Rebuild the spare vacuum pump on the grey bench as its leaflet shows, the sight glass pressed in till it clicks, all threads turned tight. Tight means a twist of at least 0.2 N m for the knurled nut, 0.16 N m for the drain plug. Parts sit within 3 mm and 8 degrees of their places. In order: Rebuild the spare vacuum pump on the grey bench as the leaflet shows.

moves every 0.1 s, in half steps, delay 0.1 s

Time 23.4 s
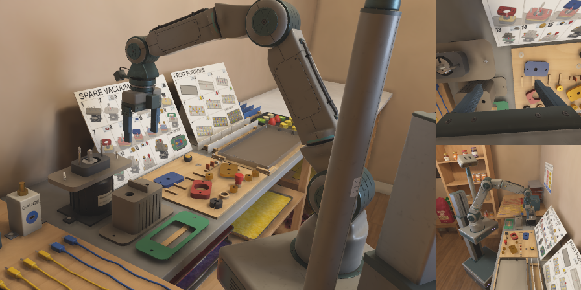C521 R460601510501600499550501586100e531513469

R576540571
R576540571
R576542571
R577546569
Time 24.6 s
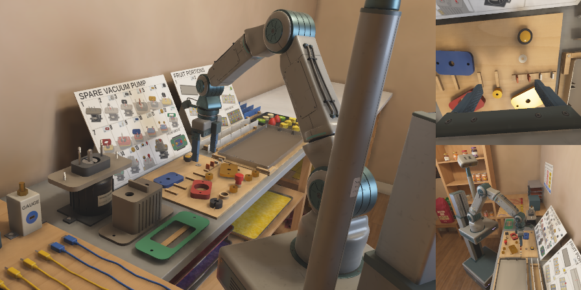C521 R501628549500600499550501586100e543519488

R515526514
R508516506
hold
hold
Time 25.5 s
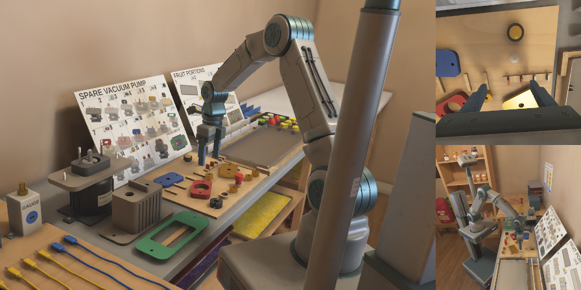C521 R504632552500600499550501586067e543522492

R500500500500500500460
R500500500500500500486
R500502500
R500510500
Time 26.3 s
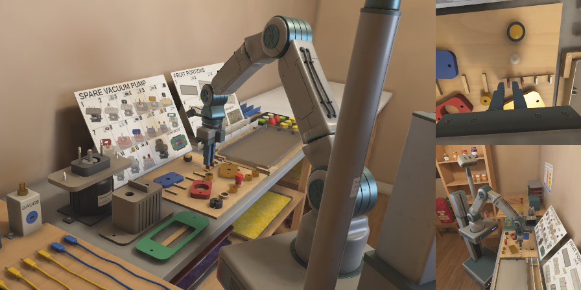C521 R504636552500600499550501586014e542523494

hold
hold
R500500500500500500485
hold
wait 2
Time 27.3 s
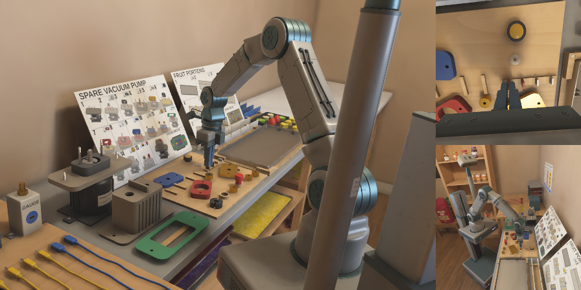C521 R504636552500600499550501586003e543523494

R486452484
R464446464
R445444444
R434444434
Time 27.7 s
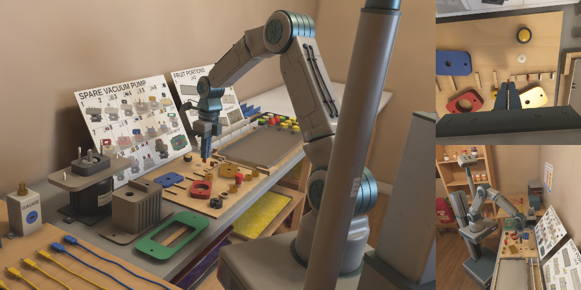C521 R499627547500600499550501586003e543520489

R432446431
R428448429
R427450426
R427452426
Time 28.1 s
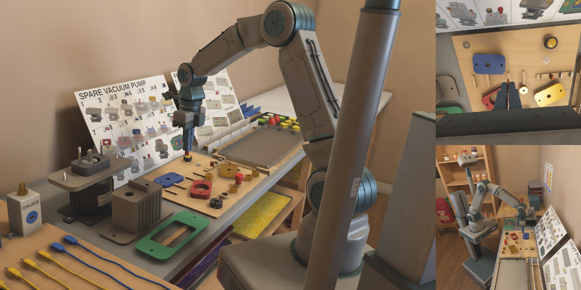C521 R483614530500600500550500586003e539514477

R427456426
R425458425
R425458425
R425458425
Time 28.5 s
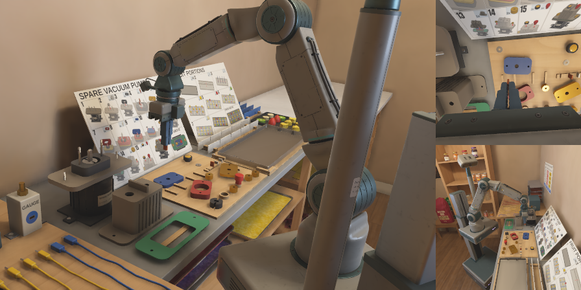C521 R468605514500600500550500586003e535512469

R425460425
R425462423
R425464423
R425466423
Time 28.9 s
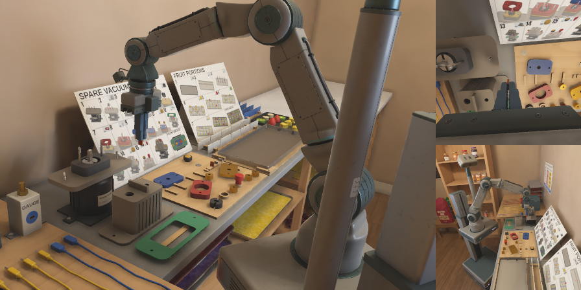C521 R452597498501600500550500586003e529513464

R425470425
R426474428
R436480435
R447490445
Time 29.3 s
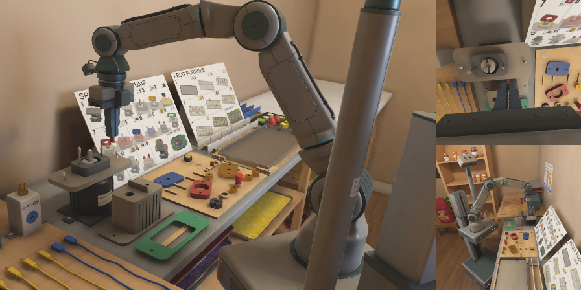C521 R437591483501600500550500586003e521517460

R461504461
R478516478
R491518491
hold
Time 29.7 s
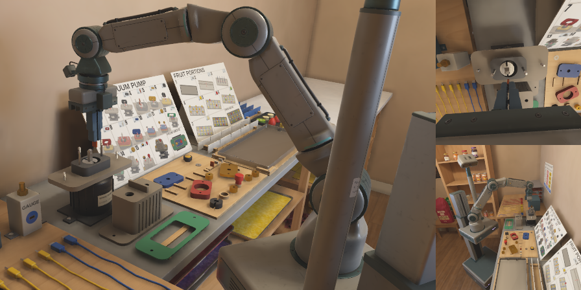C521 R432594478501600500550500586003e516519459

R500502500
hold
hold
R500518500
R499538502
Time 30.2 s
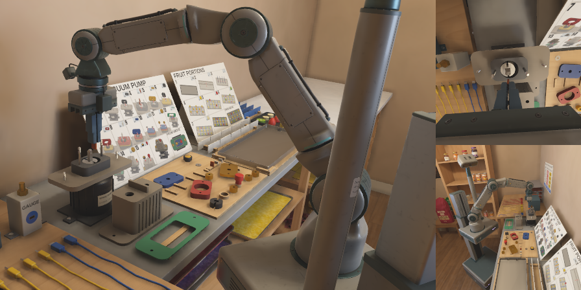C521 R432595478500600499550500586003e516520459

R499544502
R499538502
R500526500
R500516500
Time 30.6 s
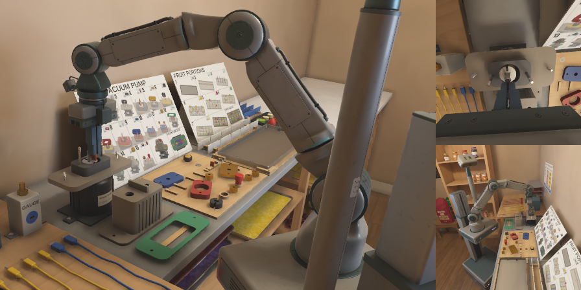C521 R432603478501600499550500586003e514521460

R500508500
R502506501
hold
hold
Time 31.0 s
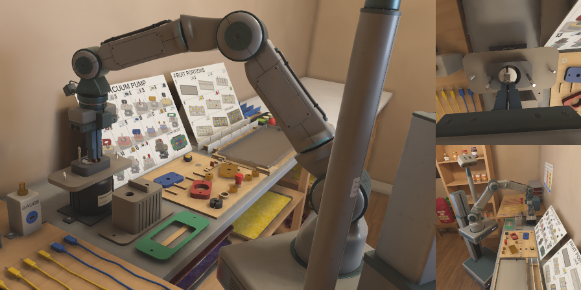C521 R432605478501600499550500586003e514521460

hold
R500500500
R500502500
R500512500
R501520498
R500516500
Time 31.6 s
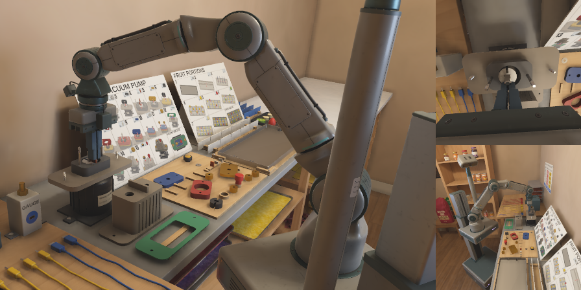C521 R432606478501600499550500586003e514522460

R500506500
hold
hold
R500500500498500499511
hold
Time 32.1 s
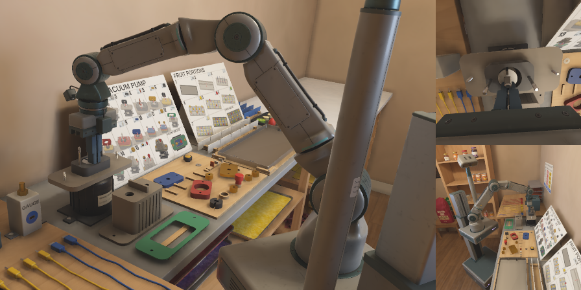C521 R432607478500600500550500586003e514522460

hold
hold
R500488500
R502466501
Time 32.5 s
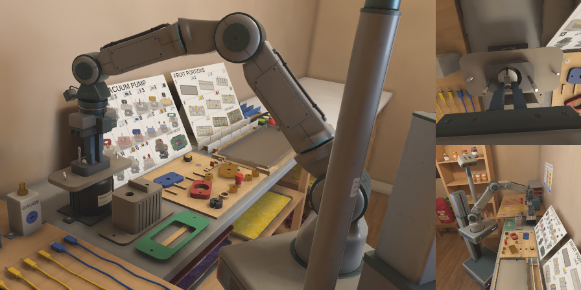C521 R432607478501600499550501586014e513522460

R502444501
R504426502
R520438519
R549468549
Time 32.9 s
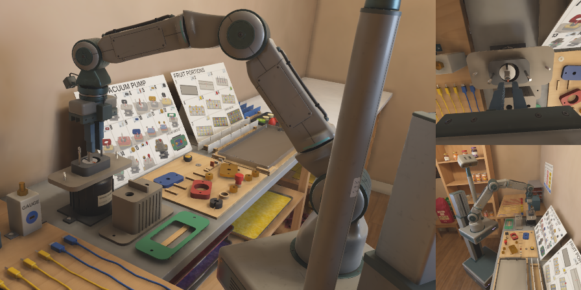C521 R432595478501600499550501587014e517519459

R572500576
R579516584
R577526583
R578528581
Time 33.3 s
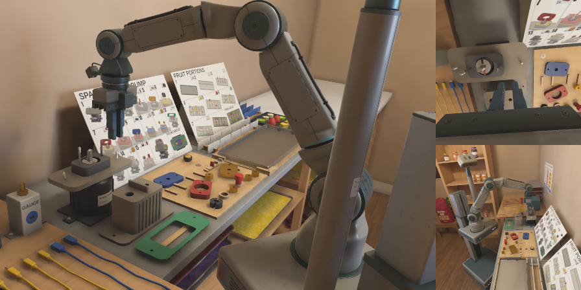C521 R446595493501600499550501586014e527514464

R580532582
R578532581502500501500
R578536581
R578536581
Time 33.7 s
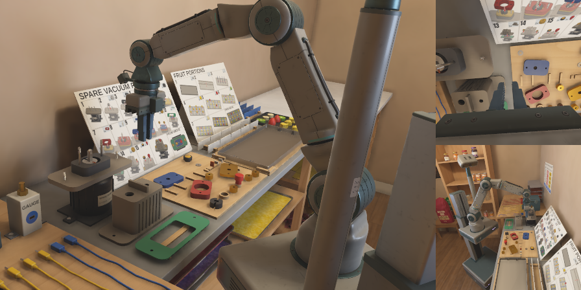C521 R460601508500600499550501586014e532513468

R576538580
R575538579
R576540580
R576542580
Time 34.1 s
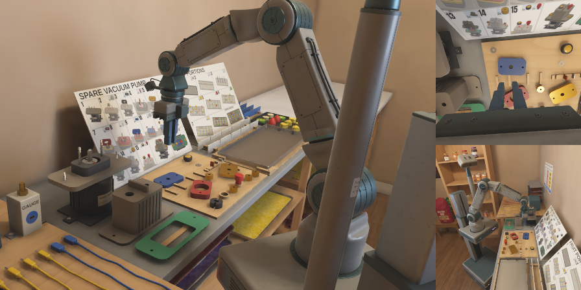C521 R476609525500600499550501586014e537513474

R576544580
R575544577
R572546576
R567546571
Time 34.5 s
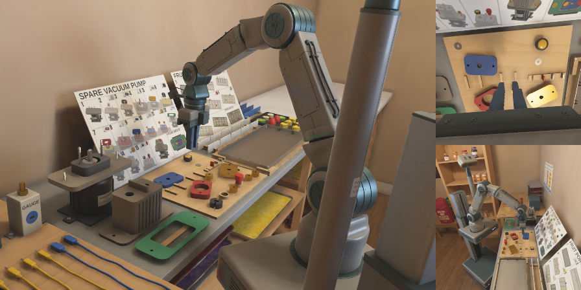C521 R494619543500600499550501586014e542518486

R560546563
R550542552
R537536538
R522530522
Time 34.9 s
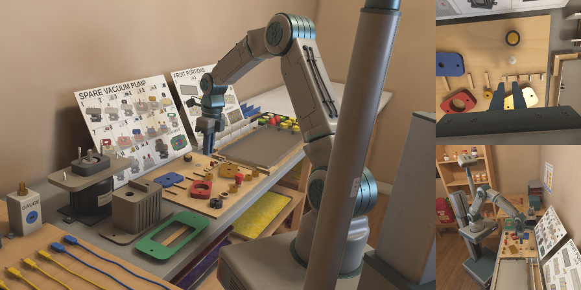C521 R505629556500600499550501586014e545523494

R512522512
hold
hold
hold
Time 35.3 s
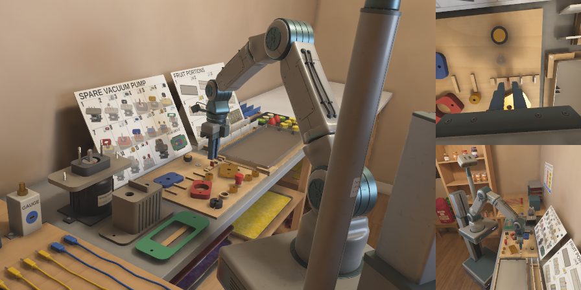C521 R507632558500600499550501586014e545524496

hold
R500510500
R500520500
R500522500
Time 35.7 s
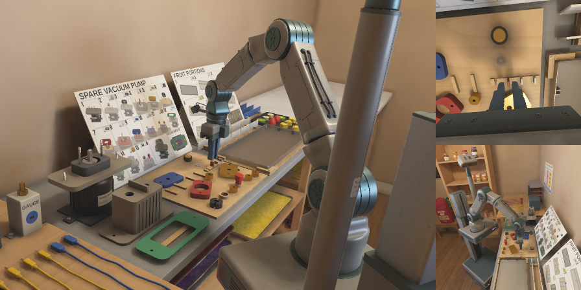C521 R507634558500600499550501586014e544525497

R500516500
R500508500
hold
hold
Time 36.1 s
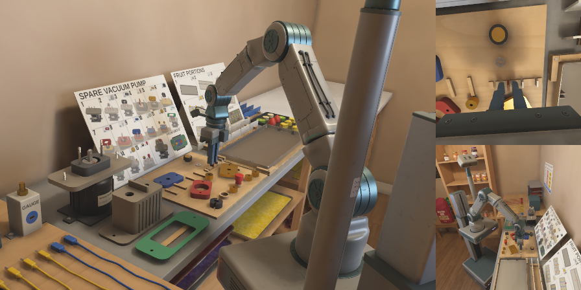C521 R507636558500600499550501586014e544526497

hold
R501500498500500500486
hold
hold
hold
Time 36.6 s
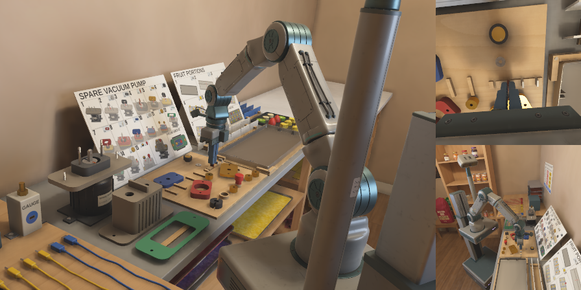C521 R507636558500600499550501586003e544526497

R498488499
R497470496
R483452485
R463444466
R444440450
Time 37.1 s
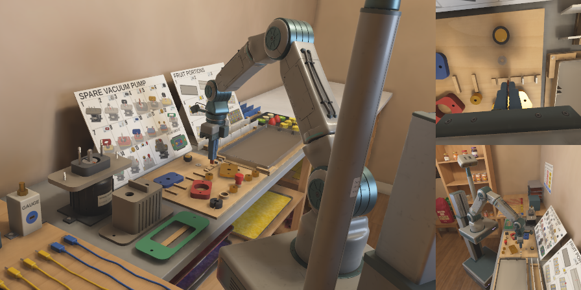C521 R506631557500600499550501586003e545523495

R434440440
R429442436
R426446432
R425448431
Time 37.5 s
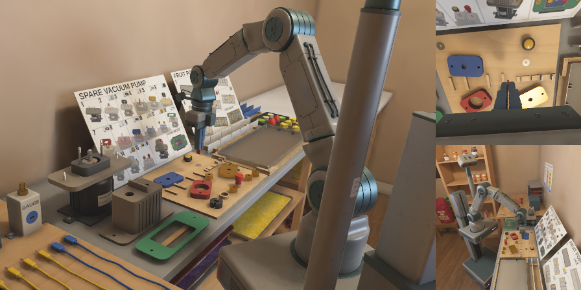C521 R491617543500600499550500586003e541516483

R425450431
R423452431
R423454431
R423454431
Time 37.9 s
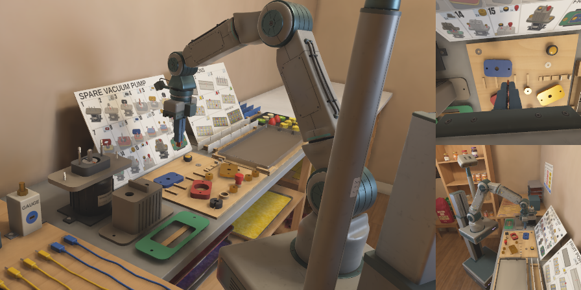C521 R475607529500600499550500586003e536514475

R423456431
R422458428
R420460427
R420462427
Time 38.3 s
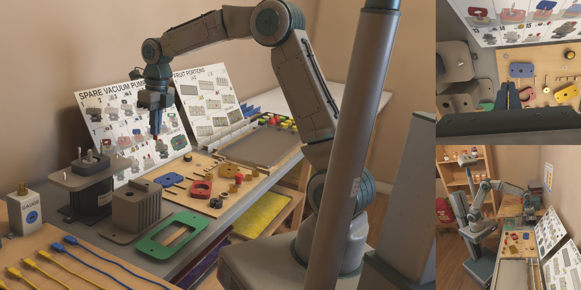C521 R459598514500600499550500586003e530514470

R420464427
R420468427
R420472427
R421478430
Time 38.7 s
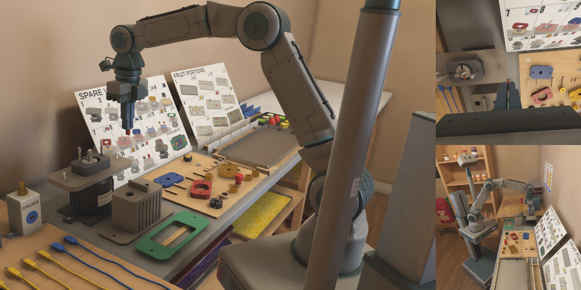C521 R445591501500600499550500586003e524517466

R423484431
R432498439
R446514451
R465526467
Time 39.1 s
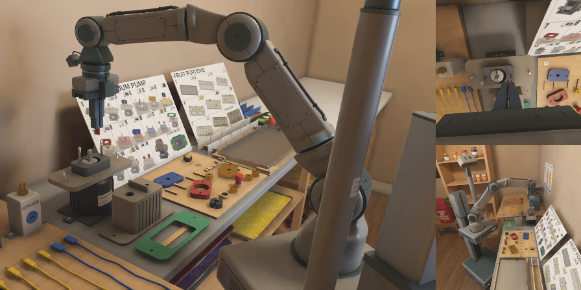C521 R428589485501600500550500587003e511525462

R483530485
R496522496
R500512500
hold
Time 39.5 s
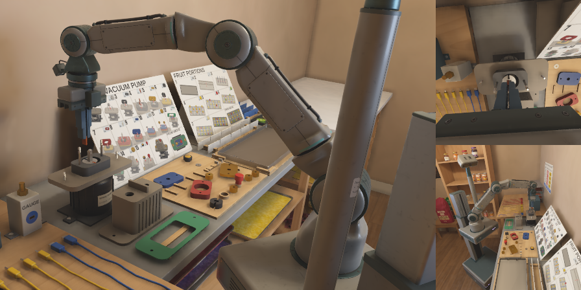C521 R424594482500600499550500587003e509526461

hold
hold
R502518501
R502536501
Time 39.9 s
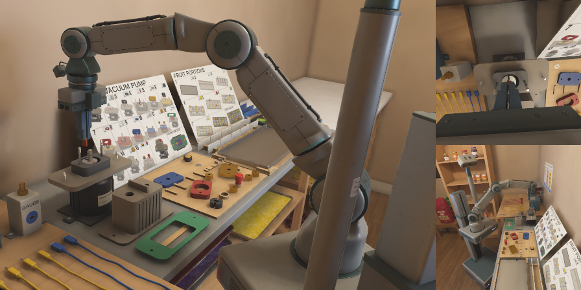C521 R424595482500600499550500587003e509526461

R502544501
R503536499
R503526499
R500516500
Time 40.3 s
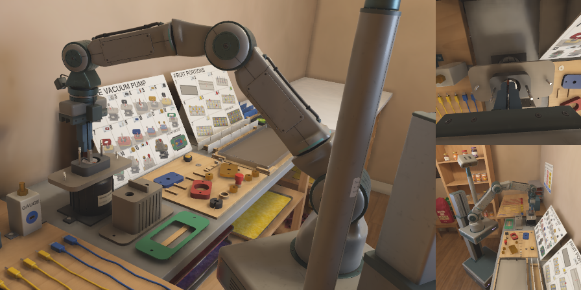C521 R425603482500600499550500587003e509527462

R500510500
R500506500
hold
hold
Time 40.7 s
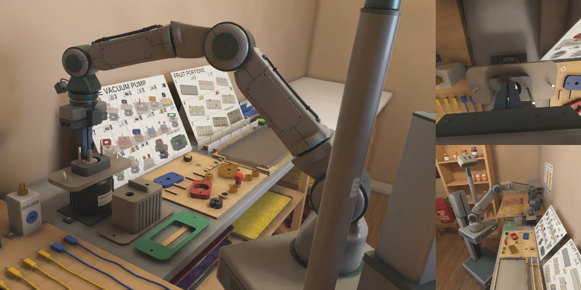C521 R425605482500600499550500587003e508527462

hold
R500510500
R500520500
R502518501
hold
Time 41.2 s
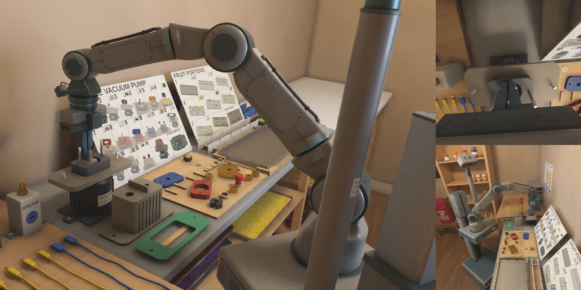C521 R425607482501600499550500587003e508528462

hold
R501500498
R501500498500500500511
hold
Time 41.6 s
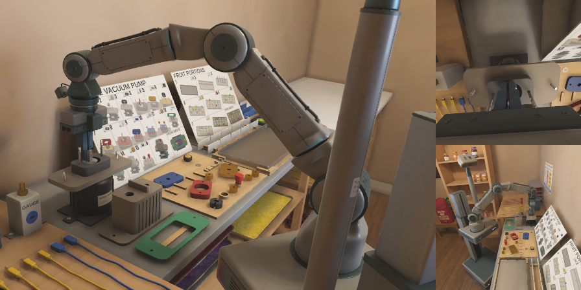C521 R425608482500600499550500587005e508528462

R500500500
hold
R500496500
R500478500
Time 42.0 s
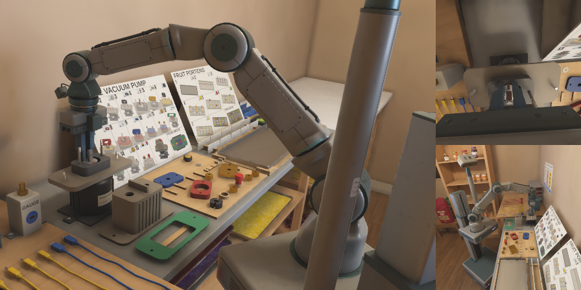C521 R425607482500600499550500587014e508528462

R500456500
R502434501
R507426504
R535444524500496500500
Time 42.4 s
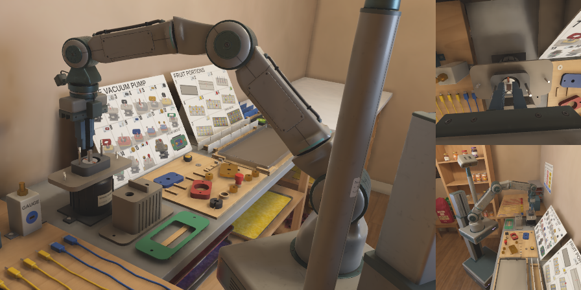C521 R425596482500600499550500587014e510525461

R565470545500492500500
R588496561498488499500
R592512563498488499500
R593524564499488497500
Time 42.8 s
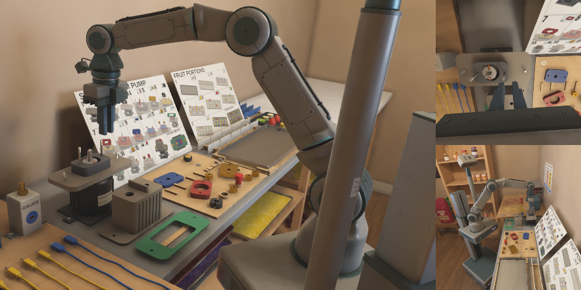C521 R441593493500600499544501590014e522517464

R593528564499486497500
R591530565499486497500
R591534565499488497500
R590536562499488497500
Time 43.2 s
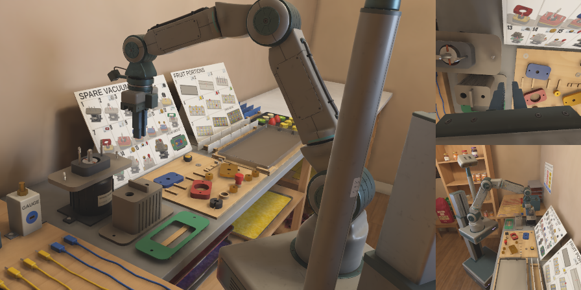C521 R460599507502600498535501594014e532513468

R590536562498488499500
R590536562498488499500
R590540562498488499500
R590542562499488497500
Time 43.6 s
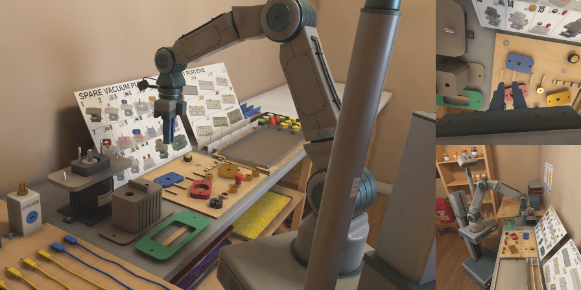C521 R478607520502600497527502596014e540511473

R588542561499488497500
R588542561499488497500
R588544561498488499500
R589548560498488499500
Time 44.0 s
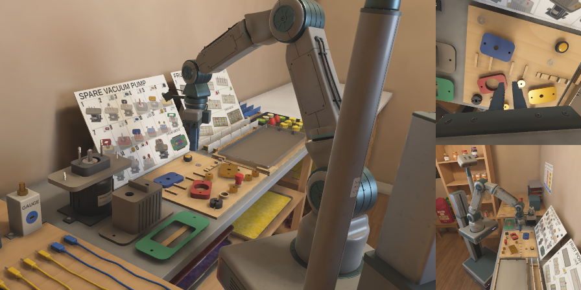C521 R496616532504600496518503598014e545512479

R586548560498488499500
R582548556499490497500
R574548552500490500500
R562546542500492500500
